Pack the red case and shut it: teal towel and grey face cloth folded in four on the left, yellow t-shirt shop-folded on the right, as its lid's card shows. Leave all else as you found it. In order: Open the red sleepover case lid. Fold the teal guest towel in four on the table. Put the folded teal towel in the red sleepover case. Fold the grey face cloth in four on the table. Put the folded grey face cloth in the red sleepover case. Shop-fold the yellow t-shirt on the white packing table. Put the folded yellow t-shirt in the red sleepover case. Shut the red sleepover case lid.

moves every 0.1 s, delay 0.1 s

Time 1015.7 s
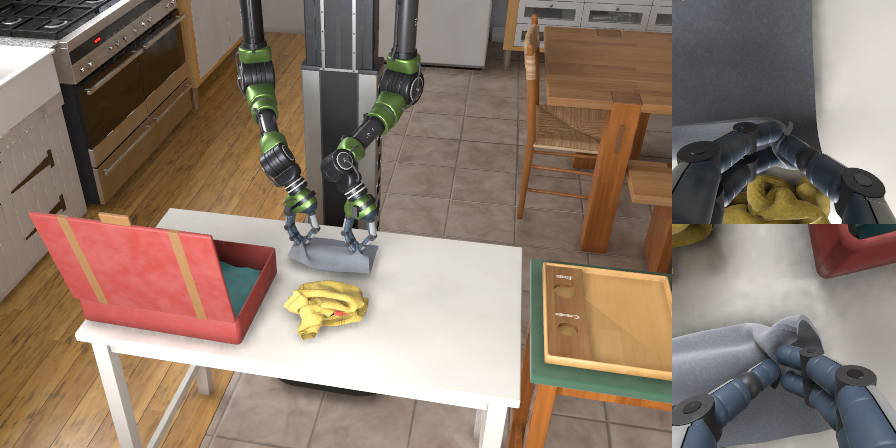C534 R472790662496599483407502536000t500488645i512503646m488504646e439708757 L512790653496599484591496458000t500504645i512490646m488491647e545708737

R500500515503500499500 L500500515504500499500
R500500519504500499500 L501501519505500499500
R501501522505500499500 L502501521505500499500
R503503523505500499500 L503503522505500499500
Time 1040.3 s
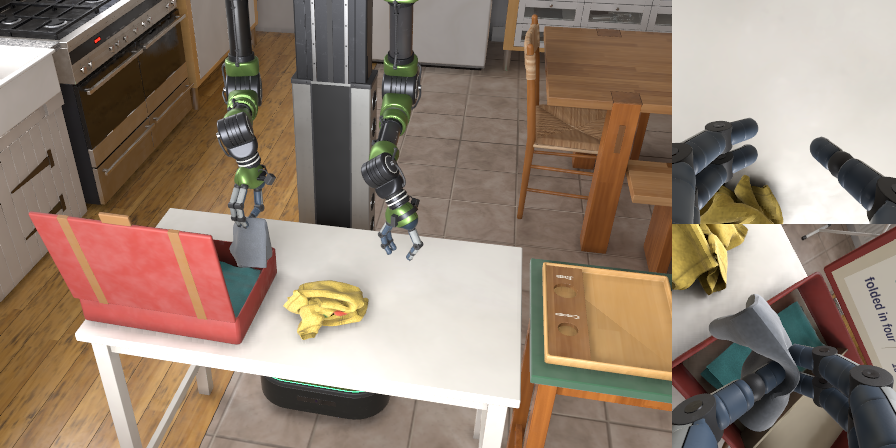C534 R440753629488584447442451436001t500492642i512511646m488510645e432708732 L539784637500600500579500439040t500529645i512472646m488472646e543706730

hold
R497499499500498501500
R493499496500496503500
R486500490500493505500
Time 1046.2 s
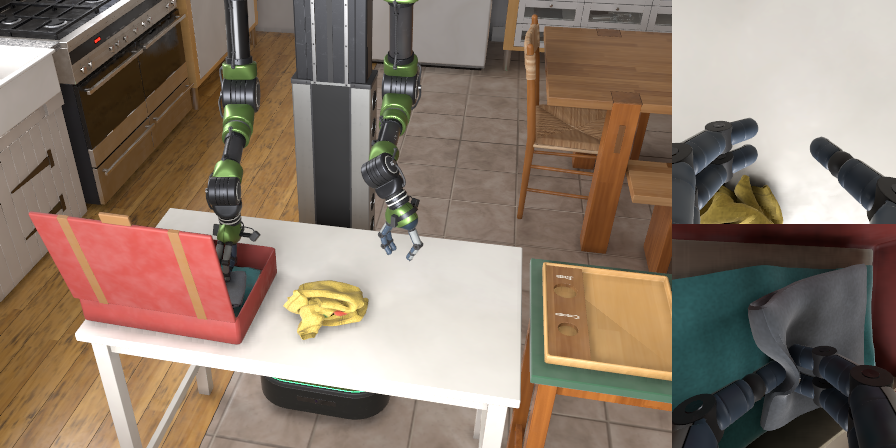C534 R423795628488585449480447417001t500493642i512511646m488510645e431707722 L539784637500600500579500439040t500529645i512472646m488472646e543706730

Rt500518489i500481490m500483492
Rt500504497i500494496m500496497
Rt500486503i500510500m500511501
Rt500480504i500515501m500516502
Rt500479504i500516501m500517502
Rt500488502i500509501m500510501
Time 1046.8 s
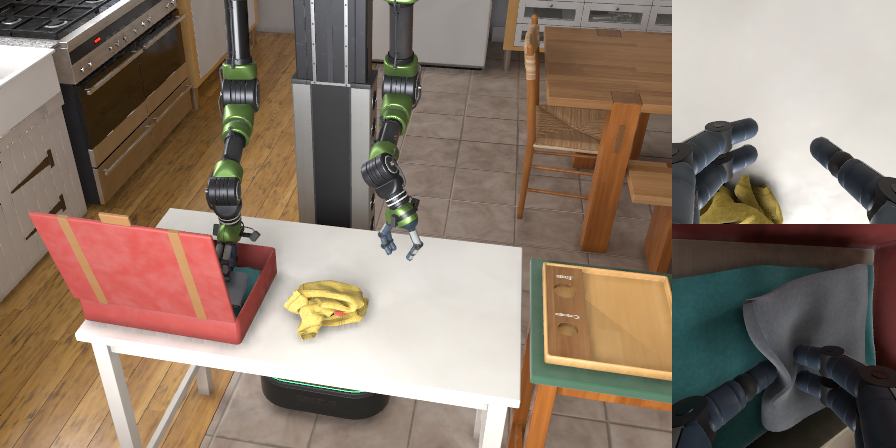C534 R423795628488585449481448417020t500482644i512519646m488518646e431707722 L539784637500600500579500439040t500529645i512472646m488472646e543706730

Rt500497500m500503500
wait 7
R501497503
R502495505
R503490508
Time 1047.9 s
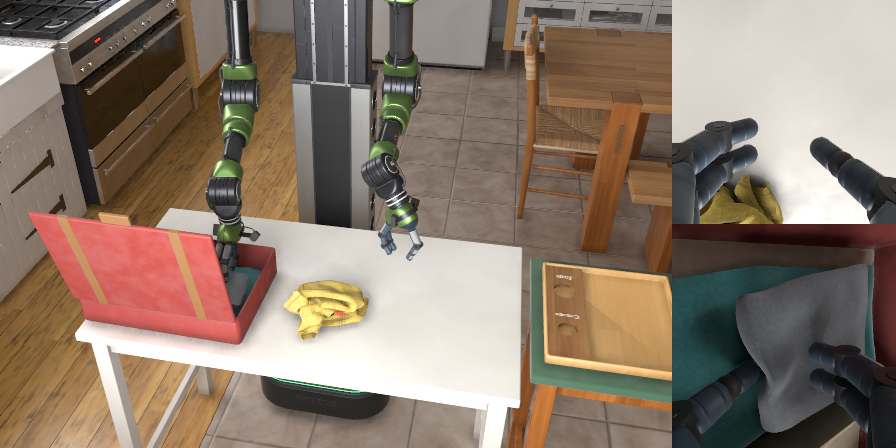C534 R423795628488585449481448417039t500472645i512527647m488527647e431707722 L539784637500600500579500439040t500529645i512472646m488472646e543706730

R503486509499501500500
R503479509499502499500
R503474507499503498500
R502470505500506496500
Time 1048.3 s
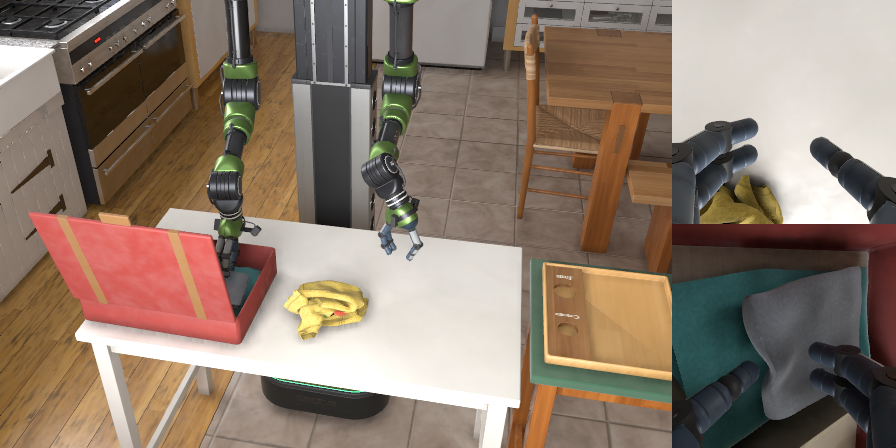C534 R424790630488585449480447418039t500472645i512527647m488527647e431707727 L539784637500600500579500439040t500529645i512472646m488472646e543706730

R502468503501509494500
R502468502501512492500
R503468501502515491500
R503468500501518489500
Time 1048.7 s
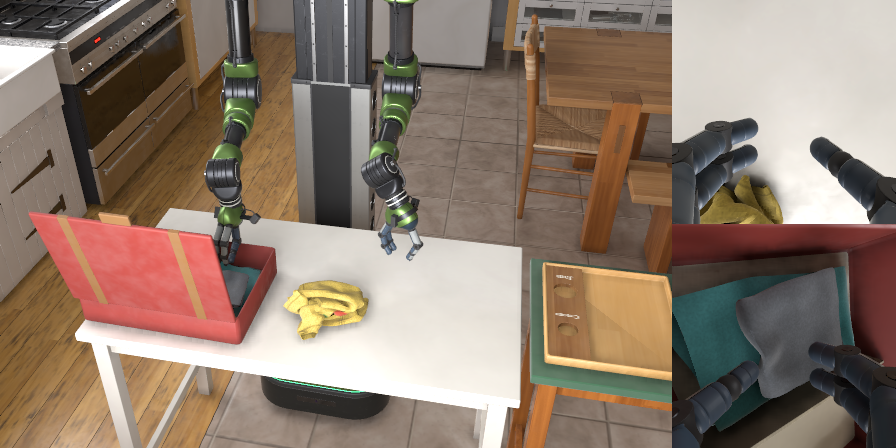C534 R425782631489586450471449419039t500472645i512527647m488527647e431708729 L539784637500600500579500439040t500529645i512472646m488472646e543706730

R503470498501521488500
R502473497501522488500
R502476496501523488500
R502478495501523488500
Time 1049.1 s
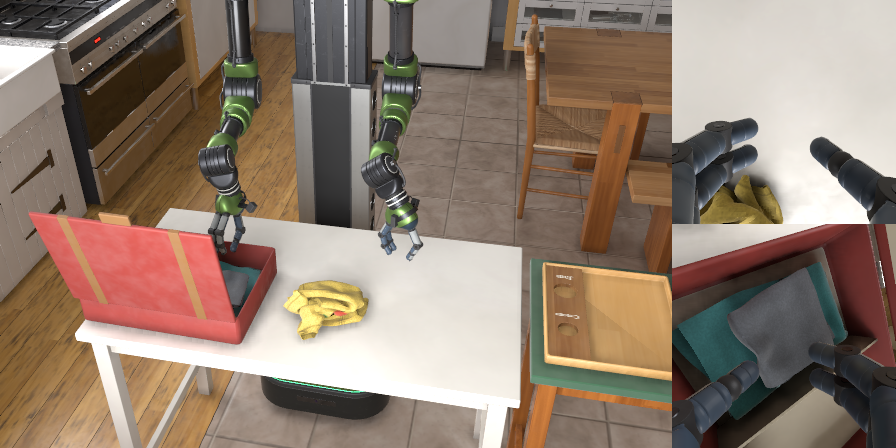C534 R425773631489588453449455427039t500472645i512527647m488527647e431708729 L539784637500600500579500439040t500529645i512472646m488472646e543706730

R502480494500523488500
R502483494500523488500
R501485494500523488500
R501488494500524488500
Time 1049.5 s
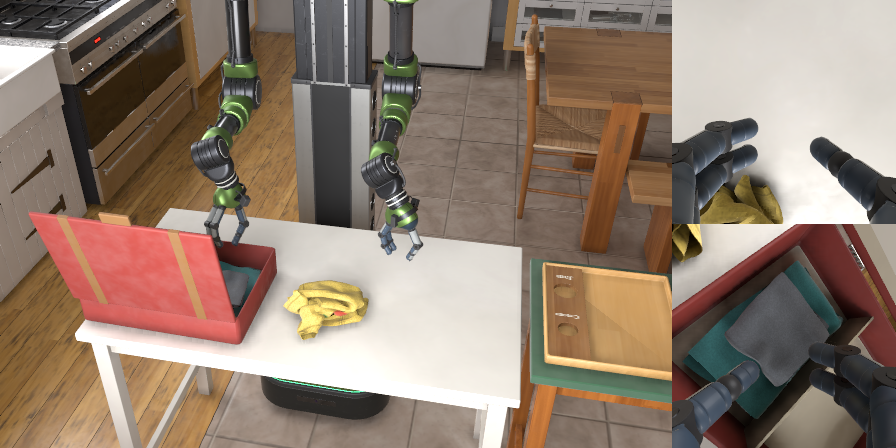C534 R426767629489589457428463441039t500472645i512527647m488527647e431708728 L539784637500600500579500439040t500529645i512472646m488472646e543706730

R501489493500524488500
R501491493500524488500
R501492492500523489500
R501493492500523489500
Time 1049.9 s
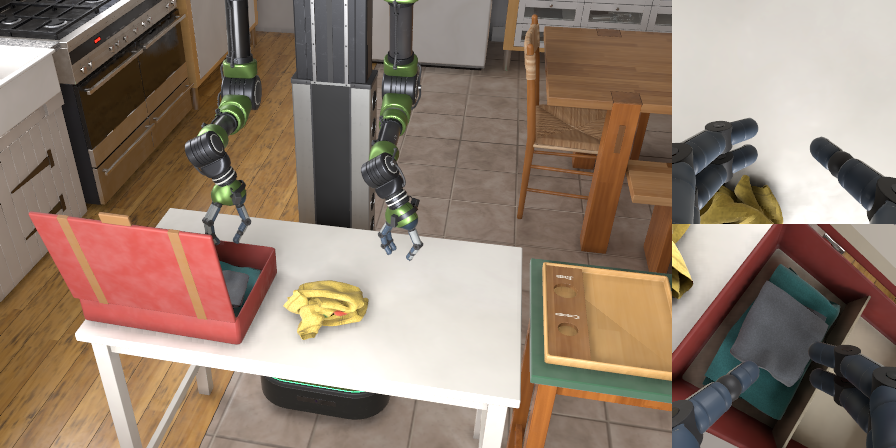C534 R426764627490591460412473462039t500472645i512527647m488527647e430707728 L539784637500600500579500439040t500529645i512472646m488472646e543706730

R501494492500523489500
R501495492500521490500
R501497493499518491500
R500498495499515493500
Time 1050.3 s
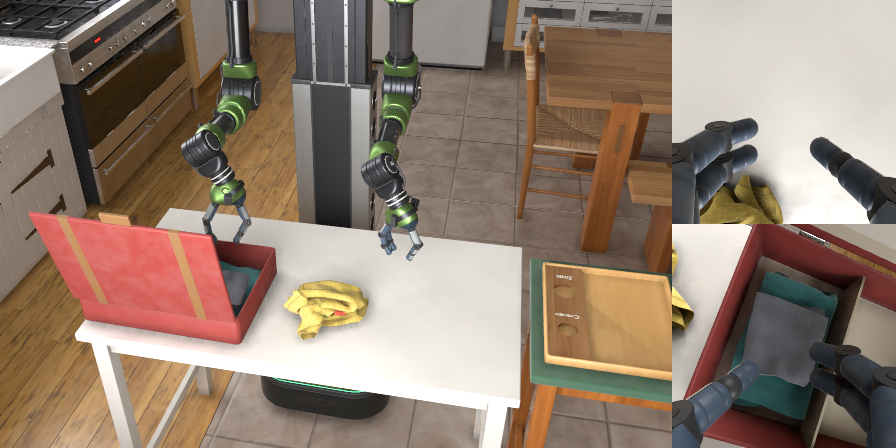C534 R427762624491592463403484484039t500472645i512527647m488527647e430707727 L539784637500600500579500439040t500529645i512472646m488472646e543706730

R500499497499511495500
R500499498500507497500
hold
hold
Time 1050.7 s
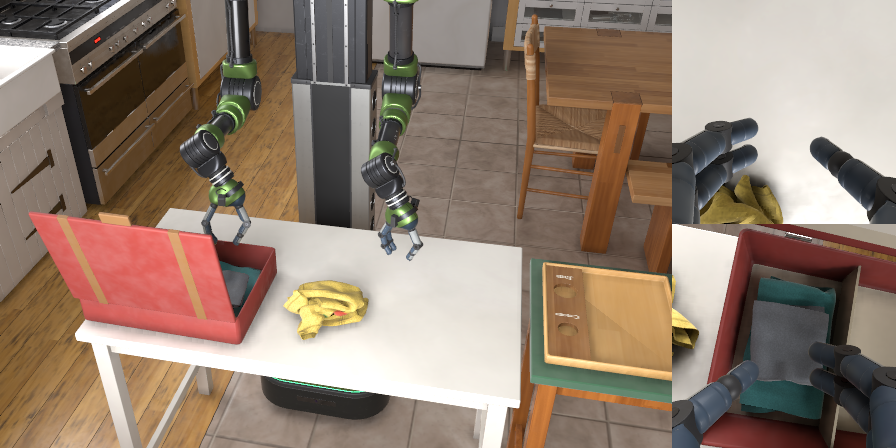C534 R427762622491593464401490498039t500472645i512527647m488527647e430707727 L539784637500600500579500439040t500529645i512472646m488472646e543706730

hold
hold
R504499499500501499500t500492500i500508500m500508500
R509499497500502499500t500483500i500516500m500516500
R516499493501504498500t500477500i500523500m500524500
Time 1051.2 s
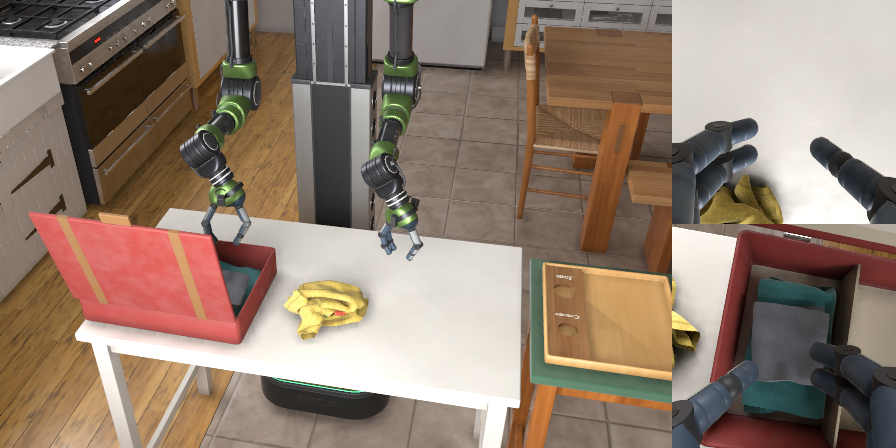C534 R427761622492593464400491499047t500468646i512531647m488531647e430707727 L539784637500600500579500439040t500529645i512472646m488472646e543706730

R522500489501506498500t500474500i500526500m500527500
R530500485502508497500t500475500i500525500m500527500
R535500482502509496500t500477499i500524499
R539499481503509495500t500485499m500514499
